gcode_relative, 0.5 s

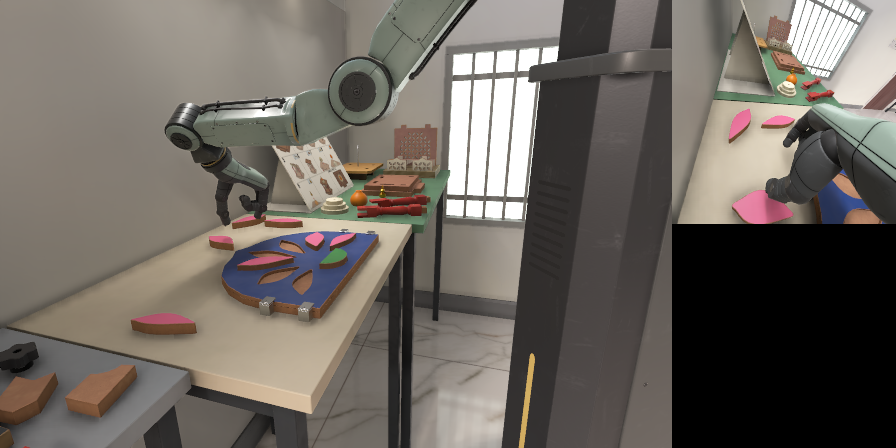R 495 442 64, 26 12 -96, 42 -91 0, 39, tips 20 16 148, 20 96 150, 8 52 89, -13 49 80. Base. Camera -436 410 302, 94 -20 -28, -22 -98 -4

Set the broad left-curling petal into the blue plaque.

G91 G1 X-19.1 Y47.8 Z-14.2 A-0.8 B1.7 C10.9 S38.7
